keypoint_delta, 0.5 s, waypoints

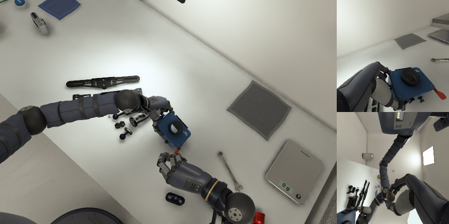R 69 716 203, -25 54 80, -94 -32 -8, 22, tips 15 27 124, 24 64 125, 6 64 125, -10 43 56, -22 41 51. L 66 925 419, 30 92 -27, -67 0 -75, 59, tips 16 7 124, 15 -91 128, 6 -45 63, -10 -42 56, -22 -41 51. Camera 1019, 8 90 44, 100 -8 0

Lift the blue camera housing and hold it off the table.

R500498499486484507515519492t500510498i499495499m500495498r500499500l501500501 L545453450428520589421520552t503458500i502525500m500500500r500500500l500500500
